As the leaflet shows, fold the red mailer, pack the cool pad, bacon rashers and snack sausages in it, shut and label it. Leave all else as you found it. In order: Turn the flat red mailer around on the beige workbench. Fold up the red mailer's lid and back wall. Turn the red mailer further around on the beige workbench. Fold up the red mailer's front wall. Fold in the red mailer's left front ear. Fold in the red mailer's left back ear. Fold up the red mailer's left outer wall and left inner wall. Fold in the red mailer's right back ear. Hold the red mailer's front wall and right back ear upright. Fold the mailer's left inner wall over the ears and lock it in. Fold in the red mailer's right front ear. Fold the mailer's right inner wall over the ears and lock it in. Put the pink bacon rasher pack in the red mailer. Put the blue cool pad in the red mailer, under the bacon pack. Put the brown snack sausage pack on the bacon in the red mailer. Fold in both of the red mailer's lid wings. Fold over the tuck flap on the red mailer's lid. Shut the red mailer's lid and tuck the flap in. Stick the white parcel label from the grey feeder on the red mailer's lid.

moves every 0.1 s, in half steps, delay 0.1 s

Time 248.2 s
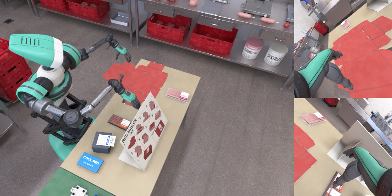C550 R474792479501600500596500472096t515488623i521606624m504606625r487607622l472604602e391762425 L450796601500600500404500528096t515512623i521394624m504394625r487393622l472396602e359796617

hold
R498490501e498478497 L500492500
R498474501e495434492 L498476501e506490491
R500454500499500498500e490402495 L498458501499500498500e509478487
R499452498e486400500 L497454499e507468489
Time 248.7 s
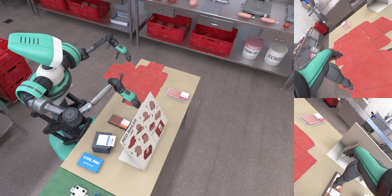C550 R474787479501600500596499473096t515488623i521606624m504606625r487607622l472604602e390751424 L450791601500600500404500528096t515512623i521394624m504394625r487393622l472396602e361794616

R497462499e486416504 L497462499e502466492
R499482498501500502500e490440504 L500478500501500502500e504478491
Re497468502 L502494499e505494492
R502504499
